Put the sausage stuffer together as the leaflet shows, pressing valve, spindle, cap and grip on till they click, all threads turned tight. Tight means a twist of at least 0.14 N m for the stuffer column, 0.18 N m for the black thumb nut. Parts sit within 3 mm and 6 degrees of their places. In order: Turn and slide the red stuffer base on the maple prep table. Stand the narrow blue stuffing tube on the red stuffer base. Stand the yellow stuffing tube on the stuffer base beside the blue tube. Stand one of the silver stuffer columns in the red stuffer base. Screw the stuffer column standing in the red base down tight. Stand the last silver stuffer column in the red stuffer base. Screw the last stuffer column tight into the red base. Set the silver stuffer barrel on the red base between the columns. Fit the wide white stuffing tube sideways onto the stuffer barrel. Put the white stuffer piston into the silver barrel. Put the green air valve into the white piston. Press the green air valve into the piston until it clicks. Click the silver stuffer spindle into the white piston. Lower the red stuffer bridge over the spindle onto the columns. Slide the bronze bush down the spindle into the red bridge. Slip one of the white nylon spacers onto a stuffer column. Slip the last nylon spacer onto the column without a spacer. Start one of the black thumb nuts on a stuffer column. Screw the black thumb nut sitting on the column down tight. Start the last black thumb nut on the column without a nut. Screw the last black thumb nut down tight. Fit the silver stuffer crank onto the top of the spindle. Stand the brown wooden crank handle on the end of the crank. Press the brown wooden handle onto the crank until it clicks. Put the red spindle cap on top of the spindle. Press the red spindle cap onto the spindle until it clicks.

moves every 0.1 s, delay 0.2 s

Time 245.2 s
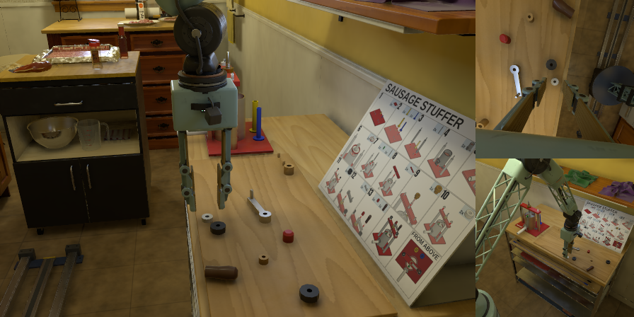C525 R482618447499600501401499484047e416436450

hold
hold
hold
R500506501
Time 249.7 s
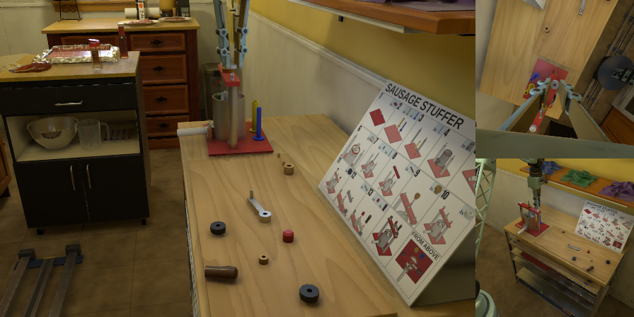C525 R496565543500600500408500460023e399428499

hold
hold
hold
hold
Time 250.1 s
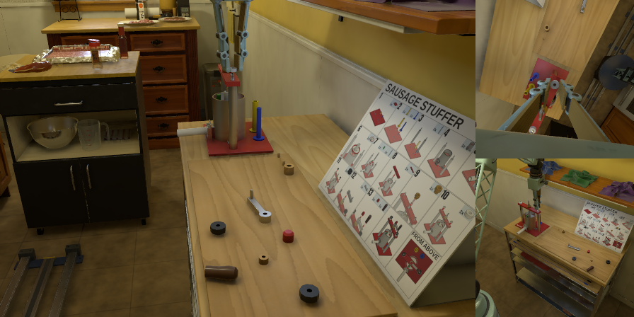C525 R496566543500600500408500460023e399429500

R500502500499499500500
R500503500
R500504500
R500504500
R500506500
R500510500
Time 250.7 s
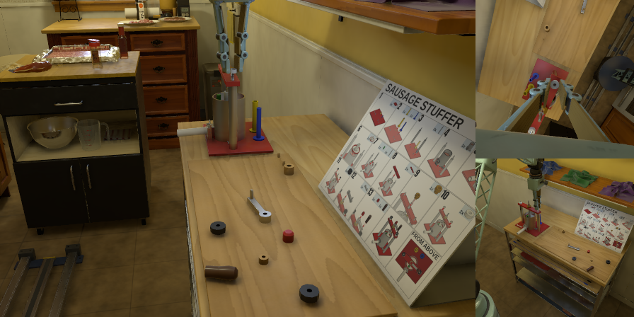C525 R495567543500600499409500459023e400429500

R500512500
R500509500
R500505500
hold
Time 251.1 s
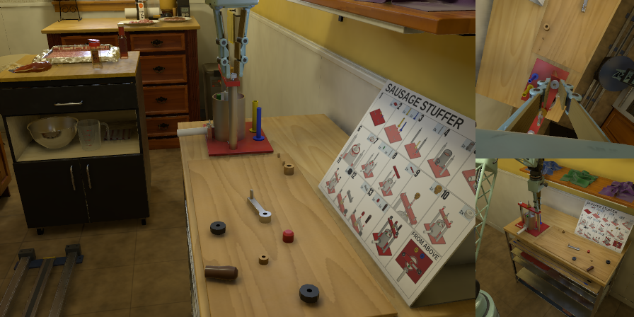C525 R496571543500600499409500459023e401431501

hold
hold
R500500500500500500513
hold
hold
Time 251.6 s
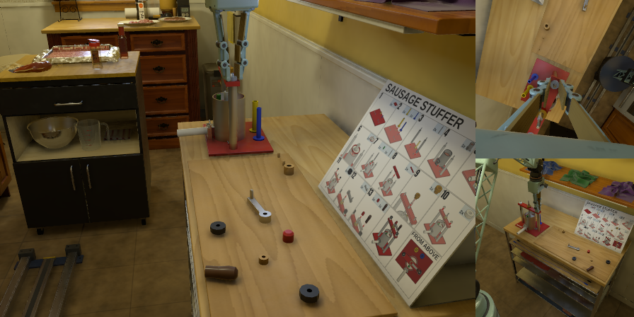C525 R496572543500600499409500459023e401431501

hold
hold
hold
R500496500
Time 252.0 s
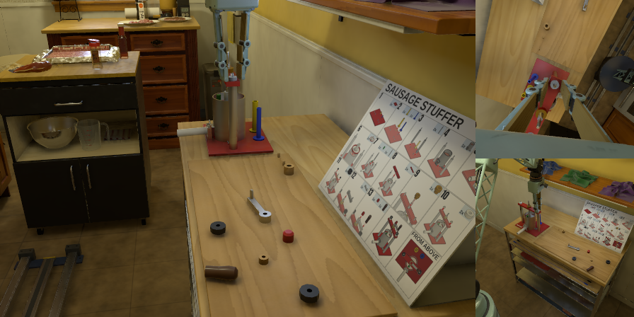C525 R496572543500600499409500459036e401431501

R500488500
R499480496
R499475489500499500500
R499480476500497500517
R499493462500494500500
